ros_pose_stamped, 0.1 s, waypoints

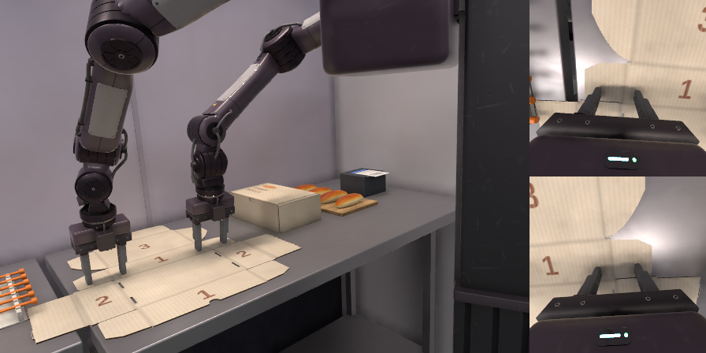R 508 -59 17, 16 -8 -98, -43 -90 0, 60. L 618 172 17, 15 -8 -99, -43 -90 0, 60. Base. Camera -93 692 367, 49 -85 -20, -87 -49 -7
right_pose: {position: {x: 0.5084, y: -0.0590, z: 0.0170}, orientation: {x: 0.972, y: -0.218, z: 0.086, w: 0.019}}
right_gripper: {position: 0.0602}
left_pose: {position: {x: 0.6177, y: 0.1717, z: 0.0169}, orientation: {x: 0.972, y: -0.218, z: 0.084, w: 0.021}}
left_gripper: {position: 0.0595}
base: {forward: 0.0000, left: 0.0000, turn_left: 0.000}

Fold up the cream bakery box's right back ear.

right_pose: {position: {x: 0.5057, y: -0.0582, z: 0.0130}, orientation: {x: 0.973, y: -0.212, z: 0.085, w: 0.018}}
left_pose: {position: {x: 0.6159, y: 0.1708, z: 0.0109}, orientation: {x: 0.973, y: -0.214, z: 0.087, w: 0.018}}
base: {forward: -0.0002, left: -0.0004, turn_left: 0.000}
